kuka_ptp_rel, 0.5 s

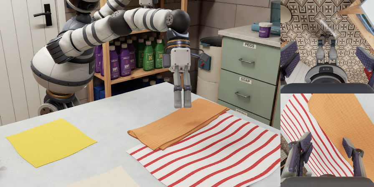R joints 137 8 -69 42 41 -73 124, 519 -558 89, 8 -43 -90, -18 88 -43, 70. L joints 157 7 85 76 -45 -102 71, 344 -8 197, 0 0 -100, 0 -100 0, 120. Torso joints 391. Camera 543 -1384 451, -15 91 -38, 99 16 -1

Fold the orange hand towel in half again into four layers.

R: PTP_REL {A1 1.76, A2 -2.25, A3 7.11, A4 -0.87, A5 -3.60, A6 -0.57, A7 -28.17}
L: PTP_REL {A1 0.08, A2 -0.01, A3 0.03, A4 -0.05, A5 0.02, A6 -0.05, A7 0.00}
